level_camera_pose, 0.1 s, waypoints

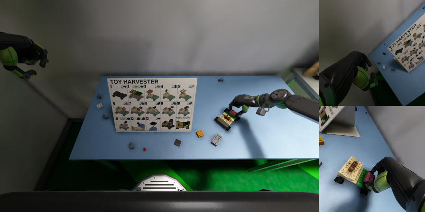R 422 598 399, -1 100 -1, -62 0 78, 16, tips 15 24 125, 15 65 126, 7 45 63, -10 42 56, -22 42 51. L -359 249 307, 1 100 -1, -17 0 -98, 12, tips 17 -28 106, 17 -66 107, 6 -44 74, -10 -40 66, -21 -39 59. Base. Head 0 54. Camera 1417, 0 81 59, 100 0 0
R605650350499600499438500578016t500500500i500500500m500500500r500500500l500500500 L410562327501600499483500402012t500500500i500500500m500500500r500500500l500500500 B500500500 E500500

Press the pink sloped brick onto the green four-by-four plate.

R606650350500600499438501578001t501518496i502484495l501499500 L410562327501600499483499402013 E501499
